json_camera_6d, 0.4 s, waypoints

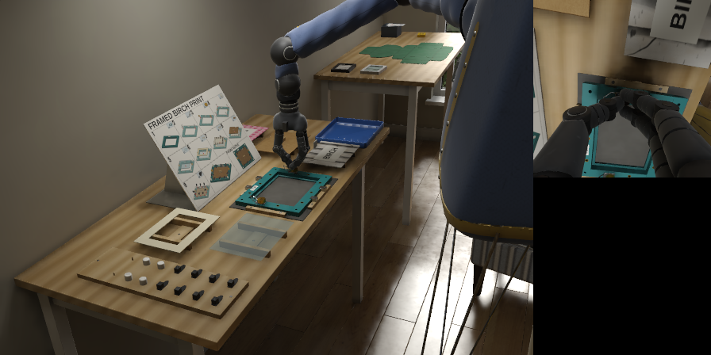R 83 -51 1781, 7 90 42, 93 10 -36, 0, tips 0 -8 176, 15 5 178, -15 6 178. Base. Camera 773, -6 -90 -43
{"arm": {"position": [0.083, -0.051, 1.781], "rotation": [0.369, -0.414, 0.832, 0.927, 0.096, -0.363], "gripper": 0.000, "thumb": [0.000, -0.008, 0.176], "index": [0.015, 0.005, 0.178], "middle": [-0.015, 0.006, 0.178]}, "base": [0.000, 0.000, 0.000]}

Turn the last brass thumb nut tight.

{"arm": {"position": [0.083, -0.050, 1.778], "rotation": [-0.379, -0.369, 0.849, 0.923, -0.217, 0.318], "gripper": 0.000, "thumb": [0.000, -0.006, 0.175], "index": [0.015, 0.005, 0.178], "middle": [-0.015, 0.005, 0.178]}, "base": [0.000, 0.000, 0.000]}
